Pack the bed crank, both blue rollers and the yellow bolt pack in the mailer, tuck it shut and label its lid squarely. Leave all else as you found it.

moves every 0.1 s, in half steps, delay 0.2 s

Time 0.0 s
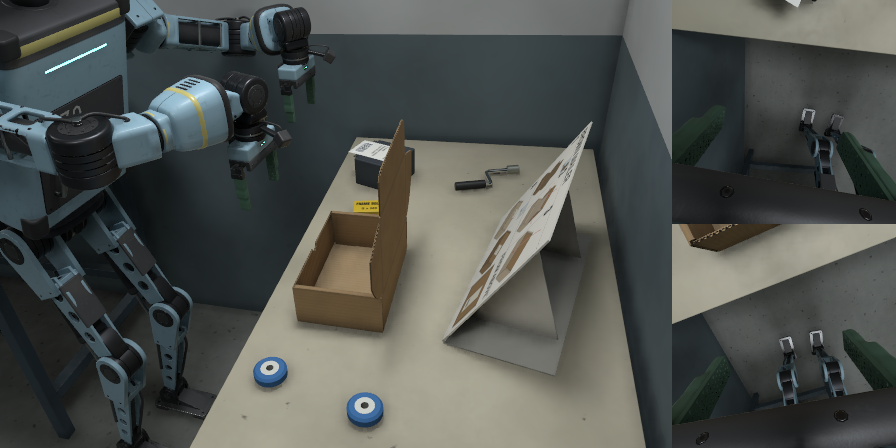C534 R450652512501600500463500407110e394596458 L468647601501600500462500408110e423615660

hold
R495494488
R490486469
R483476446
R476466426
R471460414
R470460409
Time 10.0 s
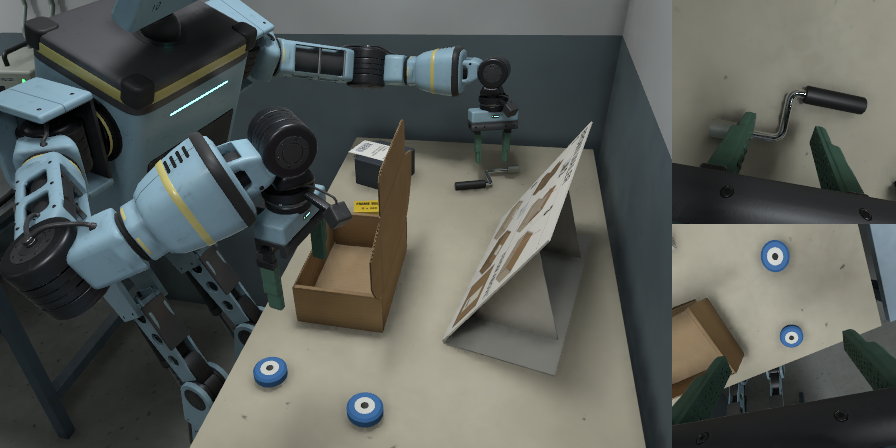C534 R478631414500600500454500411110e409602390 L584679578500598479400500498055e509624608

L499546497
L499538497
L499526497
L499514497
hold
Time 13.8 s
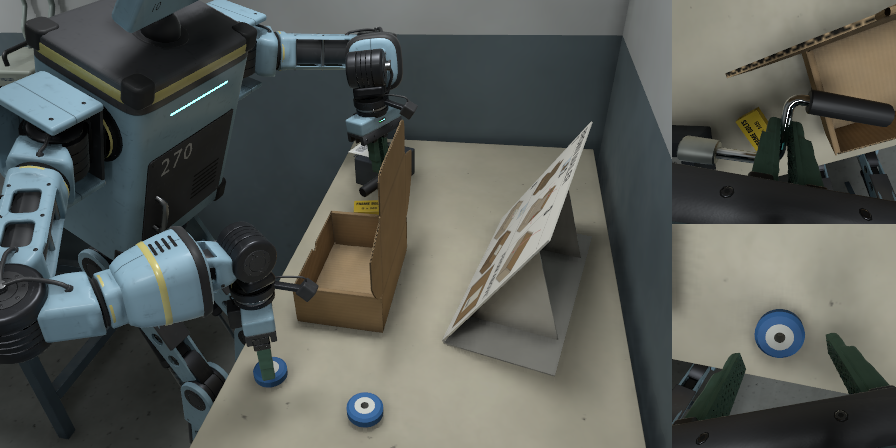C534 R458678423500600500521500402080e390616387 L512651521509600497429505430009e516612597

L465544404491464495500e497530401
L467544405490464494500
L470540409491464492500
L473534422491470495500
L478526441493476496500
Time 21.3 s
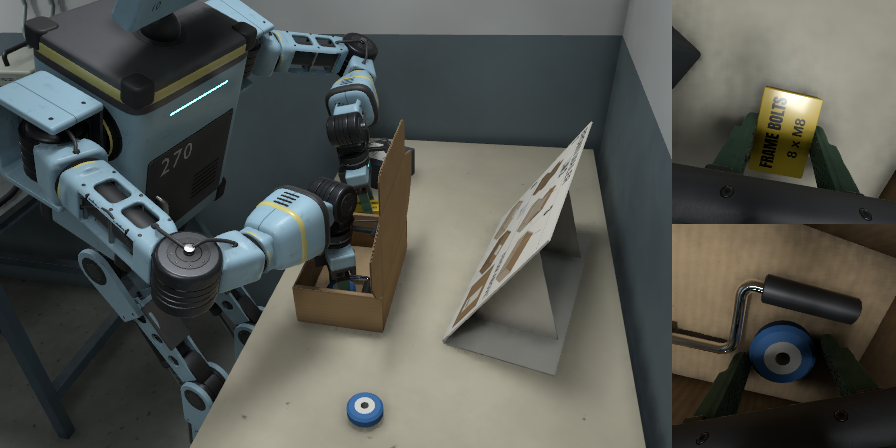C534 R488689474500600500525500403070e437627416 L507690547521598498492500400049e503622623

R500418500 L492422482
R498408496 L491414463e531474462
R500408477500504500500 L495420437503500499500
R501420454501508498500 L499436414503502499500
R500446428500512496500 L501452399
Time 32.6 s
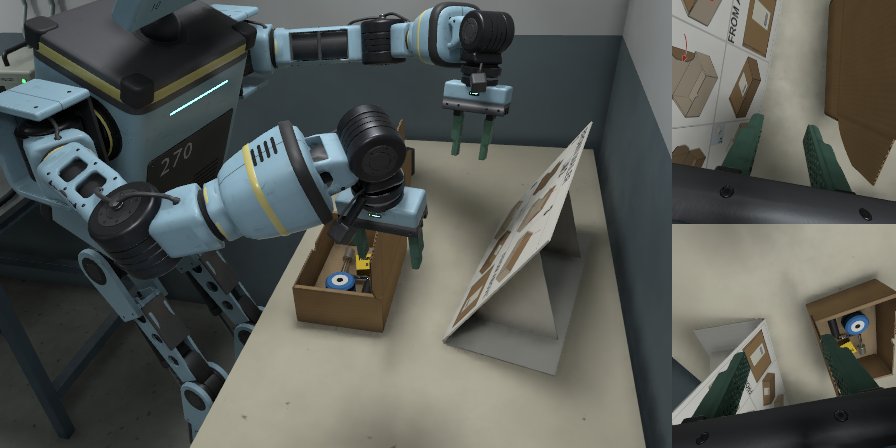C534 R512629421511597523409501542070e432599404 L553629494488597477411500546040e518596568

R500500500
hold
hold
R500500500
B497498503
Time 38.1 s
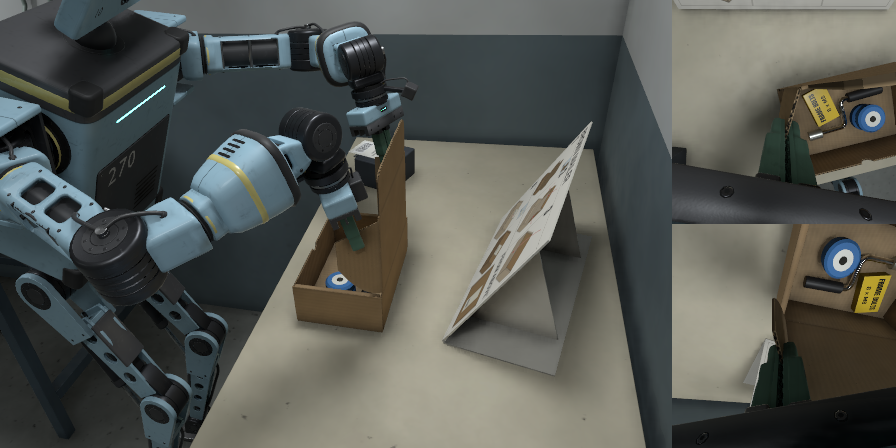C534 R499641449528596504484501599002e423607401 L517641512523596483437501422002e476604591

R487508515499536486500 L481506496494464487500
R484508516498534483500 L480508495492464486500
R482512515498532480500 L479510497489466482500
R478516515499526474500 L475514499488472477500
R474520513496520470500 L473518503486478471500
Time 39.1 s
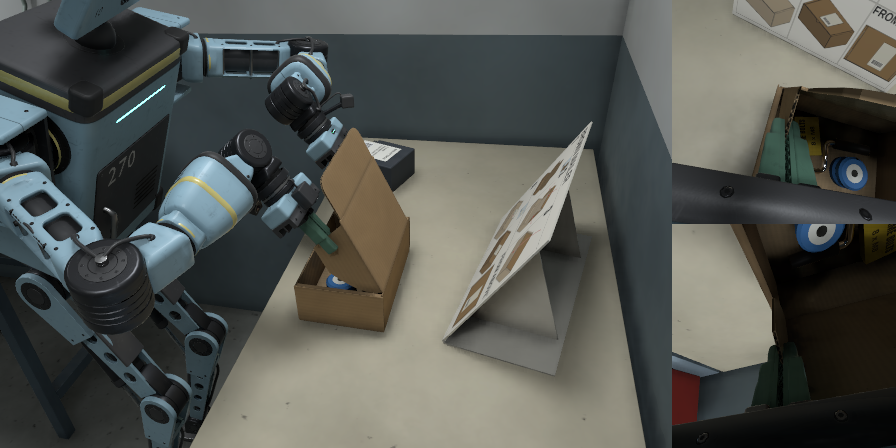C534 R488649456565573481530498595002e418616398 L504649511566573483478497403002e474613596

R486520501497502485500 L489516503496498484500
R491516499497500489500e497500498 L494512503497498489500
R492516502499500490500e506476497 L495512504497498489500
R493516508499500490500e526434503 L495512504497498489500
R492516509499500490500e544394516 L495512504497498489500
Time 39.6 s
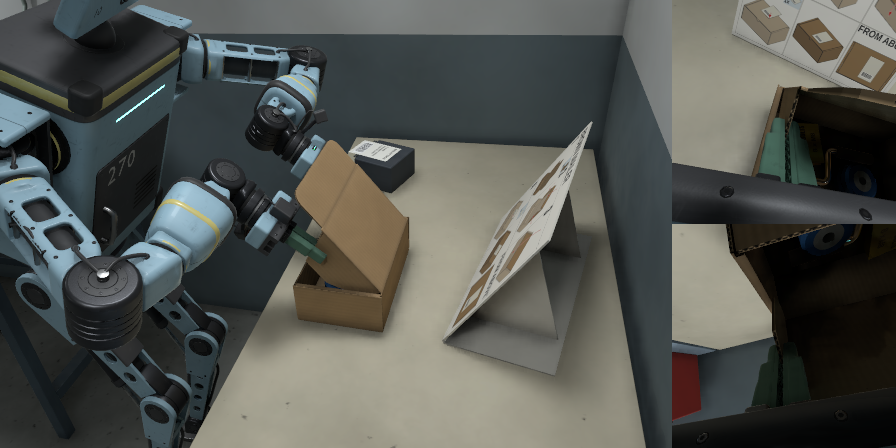C534 R484653457579557478529497596002e415622397 L499654512579558479477496403002e472619599

R491518511499498490500e555370536 L495512501498498487500
R491518504498498487500e555370557 L495514501498498487500
R490520506497498489500e555382580 L493512500498498487500
R491516499497500489500e551394596 L495512501500500488500
R493510496497500494500e531434571 L496508500500500493500
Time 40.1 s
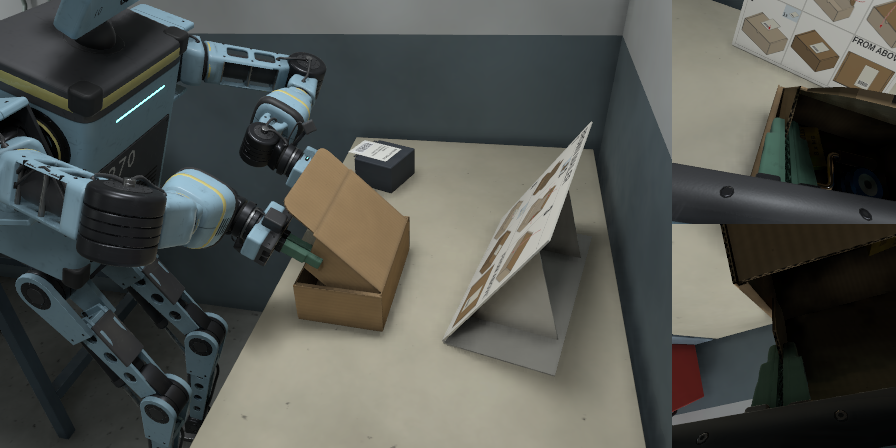C534 R482657458585546476529496596002e426596404 L498658513586546478477495403002e470624599

Re509474528
R499502495
hold
L502502501
R500500500500500500500
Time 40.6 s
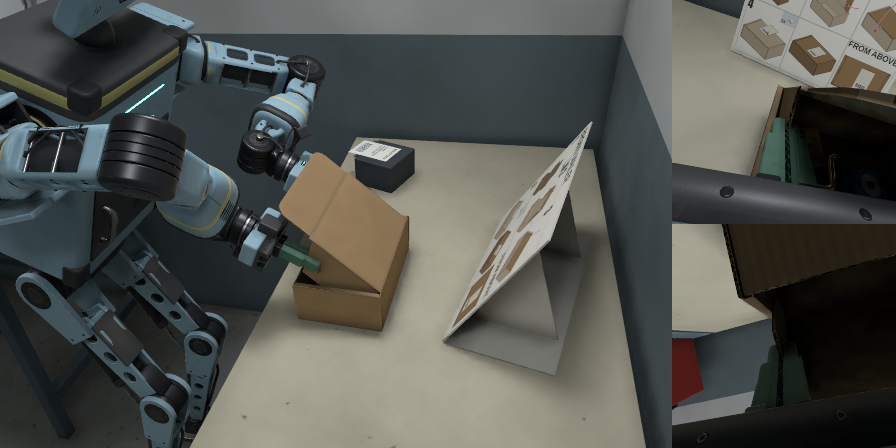C534 R481659458587542475529496596002e433581417 L497659513588542477477496403002e470625599

hold
hold
hold
R501500498500500500528 L501500498502498501528
R499502497
R502502497
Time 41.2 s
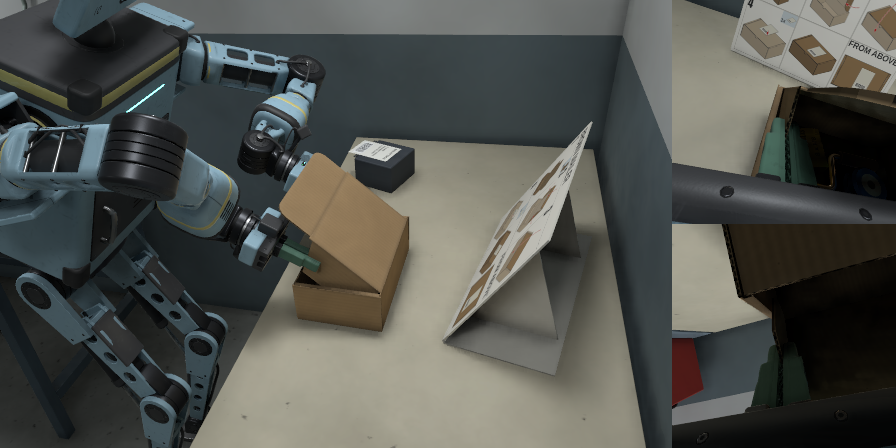C534 R481659458587542475529497596002e433581418 L497659513588542477477496403005e470625599

R502500497502500501500
hold
hold
hold
hold
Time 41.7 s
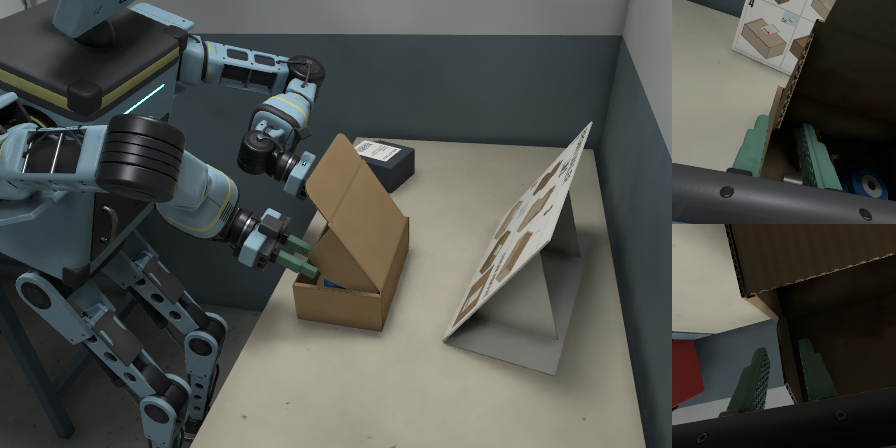C534 R481659458587543475529496596030e433581417 L497659513588542478477496403030e470625598

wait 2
R492496502 L494496503
R474488508 L474488508
R459474511506500501500 L462476517502502504500
R457460507517498507500 L466460531507508511500
R465454501527498513500e445468431 L485454542512514519500e498442559
R479458492532498516500e426488404 L512462544517520523500
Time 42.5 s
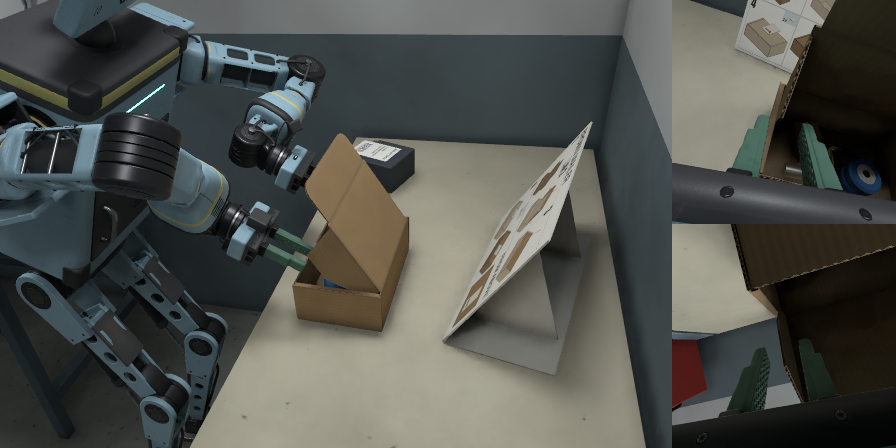C534 R475655459587544477529493596030e432580416 L491655516586545477476497403030e470625599

R490464485533500519500e419502405 L536476537518522524500
R497466482533502519500 L555490529516524525500
R498468483534502517500 L564506525513526526500
R498466483534502517500 L573512521509528524500
R499470481535504520500 L575520513508530523500
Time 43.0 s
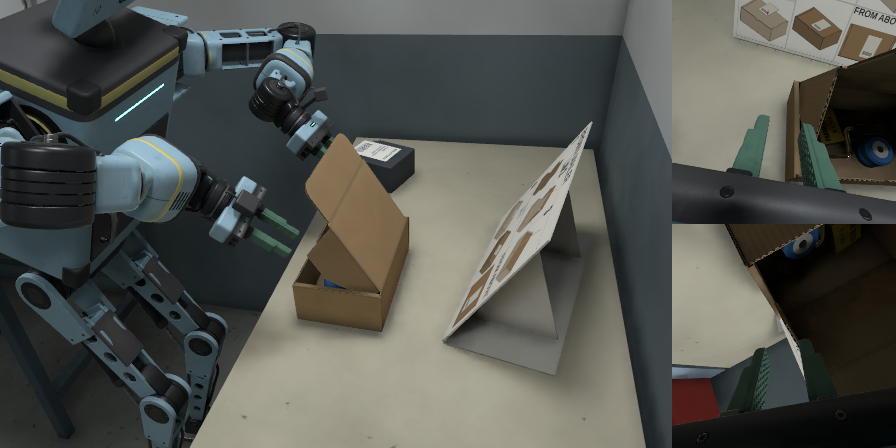C534 R471644456578562493532471590030e414576395 L499648525569565470458503409030e466609617

R501472482533504519500 L575526506505534519500
R502474485533504519500e443488472 L569530500503536515500
R503476488534504517500e450492478 L555532493500536512500
R503478490535504516500e457498482 L543530486496536507500
R504482493536504514500 L533530480492536502500
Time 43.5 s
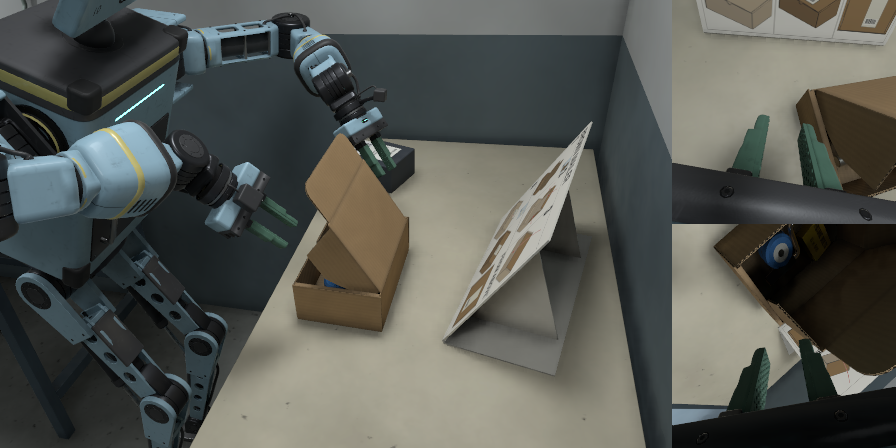C534 R471636452566574512542451576030e396573384 L518655528546577456433498426030e463605623

R506486494536502514500 L521534475489538498500
R506486497536502514500 L516532472487536495500
R507490500537502512500 L513532470486536492500
R508492502535502511500 L511530469484534491500
R508494502535502511500 L511530469483534490500
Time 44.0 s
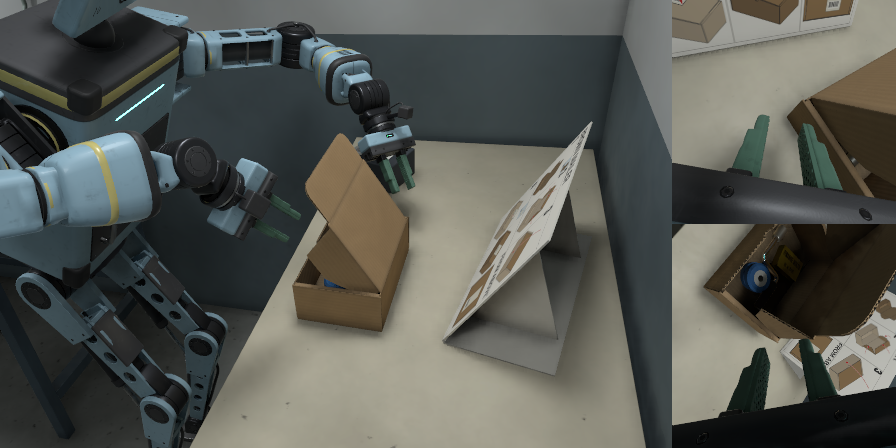C534 R472632450557574535551435555030e386575379 L526663522529573437412493452030e466609618

R509494505538502510500 L513528470482532487500
R509496505538502510500 L511526474484530488500
R509496505536500509500 L510522478485524489500
R509496505536500509500 L506516485489516491500
R510494506537500512500
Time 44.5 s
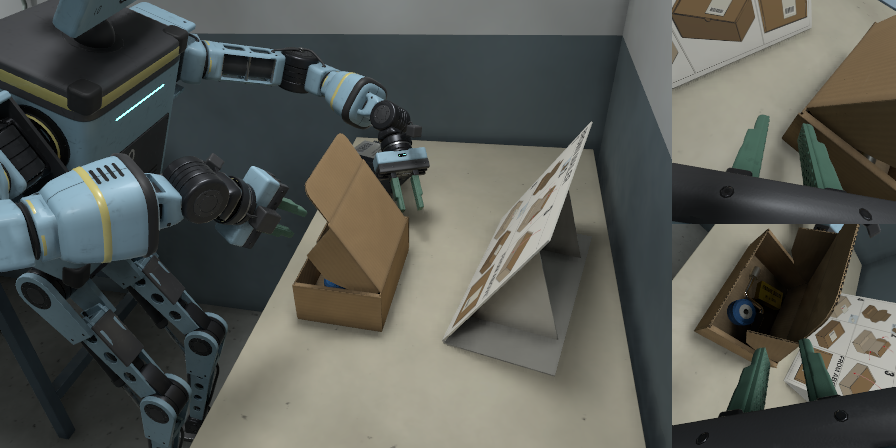C534 R474630452550564558559425530030e383583377 L529671515514560422402497480030e466623610

R510494506537500512500
R509494505537498512500 L502498501498500499500
R509494505537498512500
R509494505537498512500
R509494505537498512500
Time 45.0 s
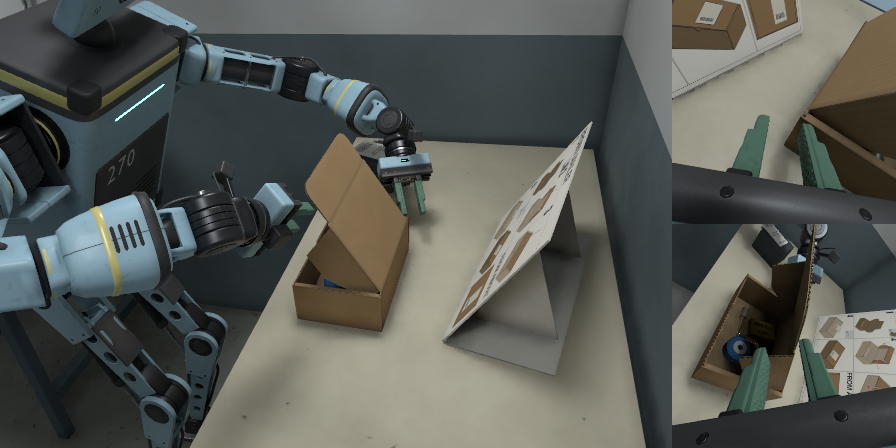C534 R477629453544546577567426505030e384593376 L530672513512557419401500485030e466627607

R510492503537496512500
R510492503536496514500
R510492503534496513500
R508492502532494512500
R506494501528494512500
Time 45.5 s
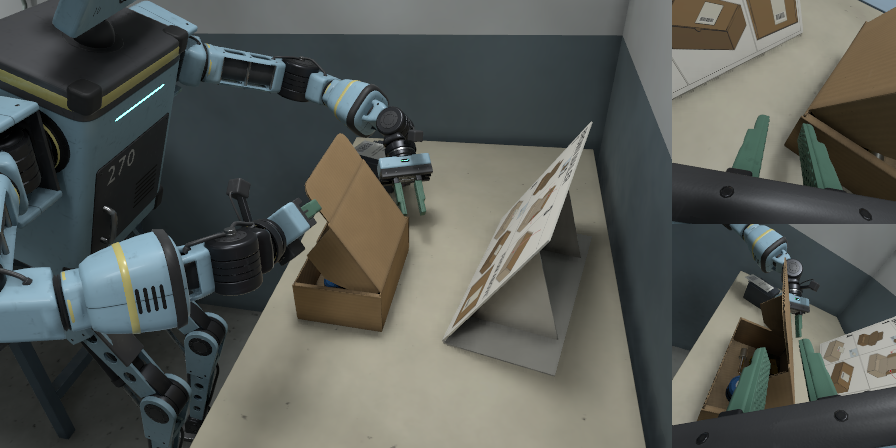C534 R479627454537522590576437484030e387604377 L530672513512557419401500485030e466627607

R504496500522496510500
R504498500
hold
R500498500
hold
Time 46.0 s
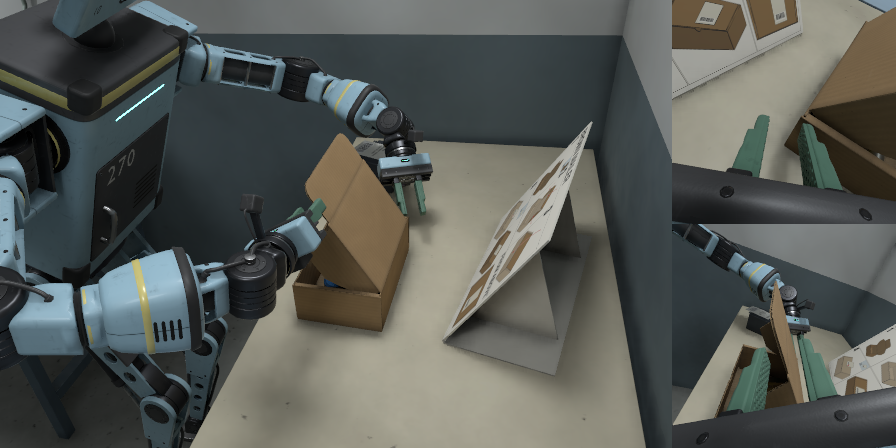C534 R481625454533508594582447476030e390610378 L530672513512557419401500485030e466627607

R502502508499500497510 L502506492500500500470
R505506531499500495500 L506520478e510502475
R509506549499500495500 L507530465e510508462
R511506548 L509528461e510514459
R511504537499500497500 L506522469e505512468
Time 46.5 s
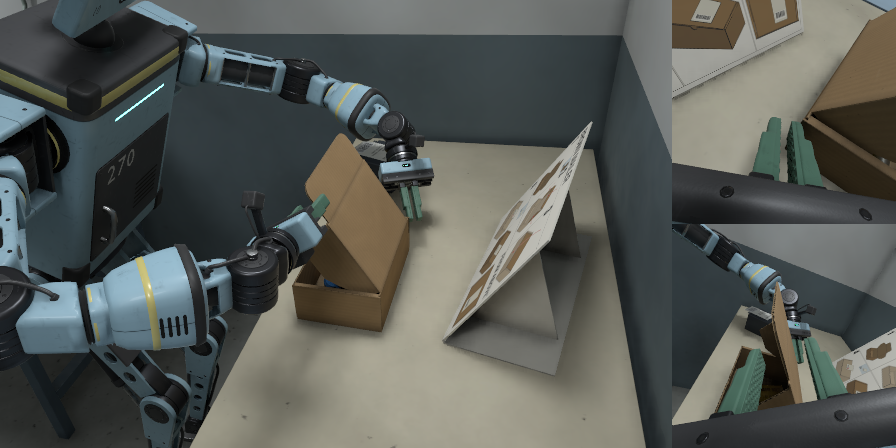C534 R482626458533507594580445476040e391611379 L531675510512557419401500485001e467628605

R505502519 L502512485e503506483
R501498505 Le500500496
hold
hold
R500500500500500500460
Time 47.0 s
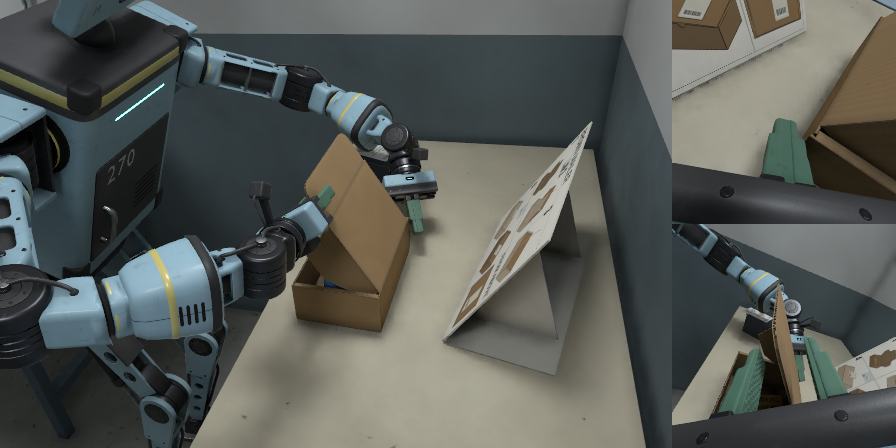C534 R483626465533507594579444477040e395612381 L532679505512557419401500485000e468630598

R500500500
hold
hold
hold
hold
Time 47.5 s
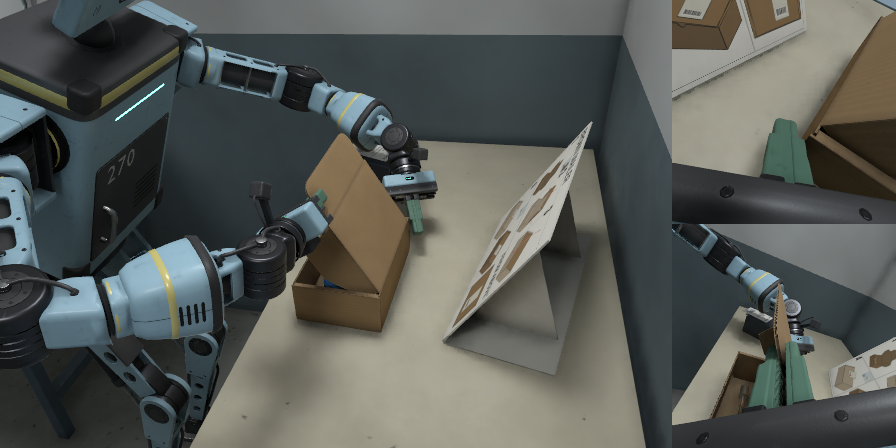C534 R483626465533507594579444477003e395612381 L531679505512557419401500485000e468630598

R498502499499500497500
R496504500495500485500
R492508502492500474500
R490510501491500467500
R489512503489500463500
R492512502489498463500e491514499
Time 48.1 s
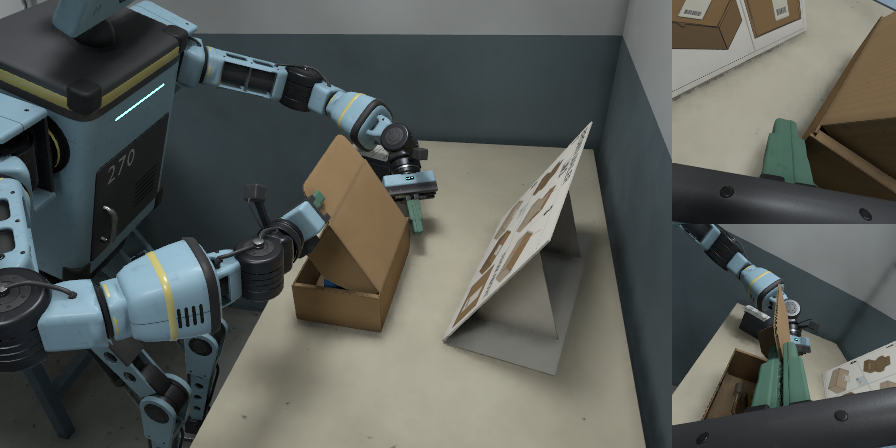C534 R482627465534507594573436478002e394614381 L532679505512557419401500485000e468630598

R492514502489498463500e491514499
R492514502490500462500
R495514501488500461500
R497514501488500461500
R497514501489500463500
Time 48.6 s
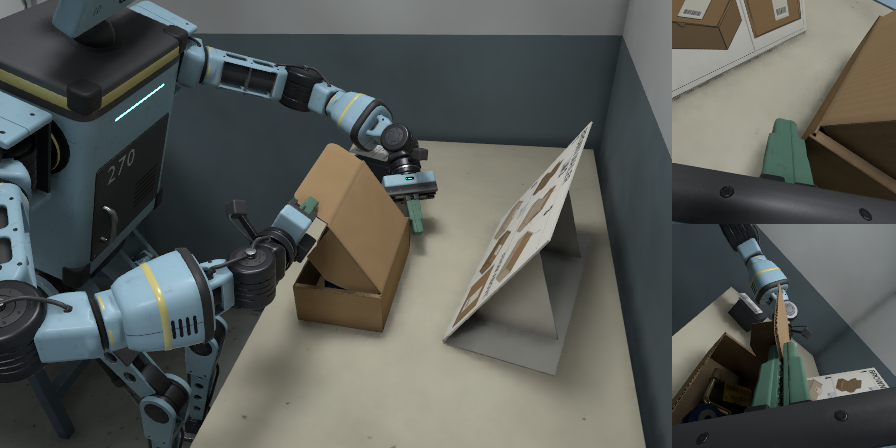C534 R480631466535504594549414486002e391618381 L531679505512557419401500485000e468630598

R496516502489502463500
R497516501489502463500
R499518502489500463500
R502518501489500463500
R502518501489500463500
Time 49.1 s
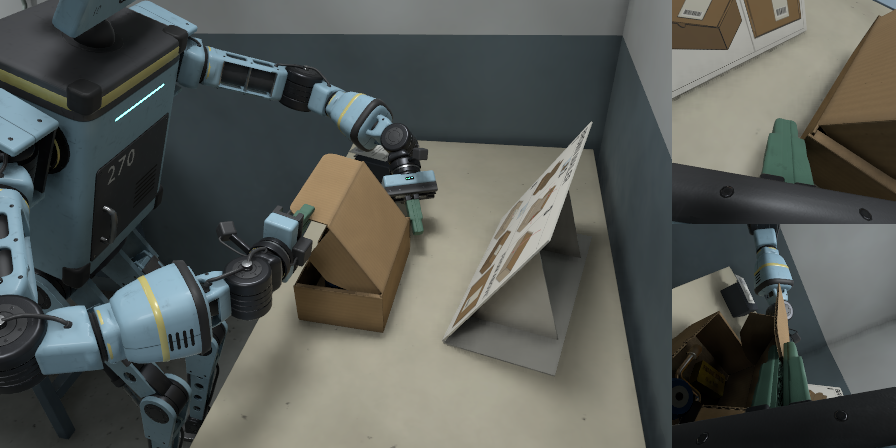C534 R478634466536501593517402495002e389625382 L531679505512557419401500485000e468630598

R503518499489502463500
R504518500490502464500
R507518500490502464500
R507518500489502466500
R510518499489502466500
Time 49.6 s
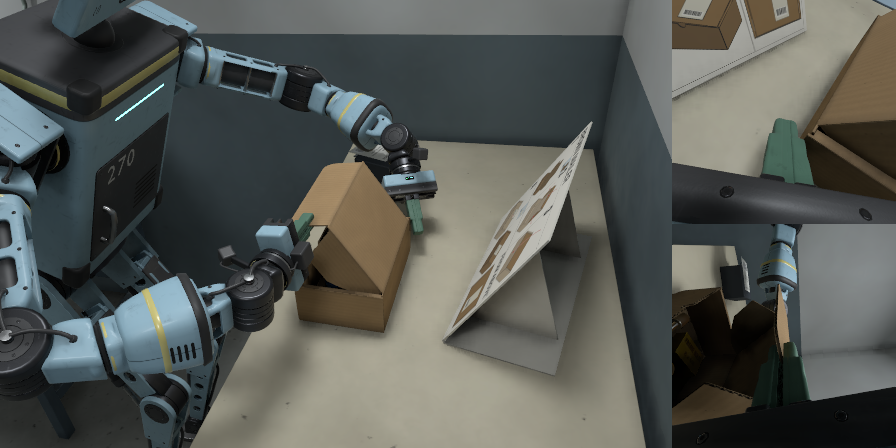C534 R478638466536498593482402505002e388632384 L531679505512557419401500485000e468630598

R510520499489502466500
R510518499489502466500
R512518500490502469500e506514510
R510514499492502477500
R507510500
